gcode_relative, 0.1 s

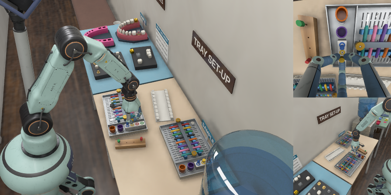R 384 117 70, 0 -1 -100, 45 89 -1, 10, tips 0 -14 146, 11 6 146, -11 6 146. Base. Camera 319 -925 1168, 10 73 -67, 99 -15 -2

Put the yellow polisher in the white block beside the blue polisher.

G91 G1 X-0.1 Y0.2 Z-0.7 A0.0 B0.0 C0.0 S0.0
